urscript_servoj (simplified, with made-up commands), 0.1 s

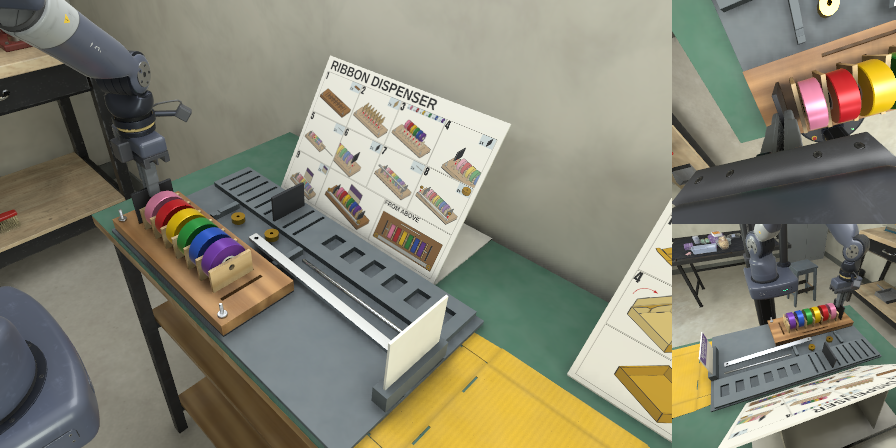R joints -35 42 89 0 49 35, 431 261 97, 0 -1 -100, 0 -100 1, 5. Torso joints 539. Base. Camera 121 -549 637, 55 56 -61, 72 -70 1
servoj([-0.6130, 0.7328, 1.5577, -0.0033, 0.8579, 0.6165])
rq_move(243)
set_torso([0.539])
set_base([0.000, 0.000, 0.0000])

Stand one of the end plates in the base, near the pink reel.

servoj([-0.6122, 0.7462, 1.5608, -0.0032, 0.8406, 0.6157])
rq_move(255)
set_base([0.000, 0.000, 0.0002])
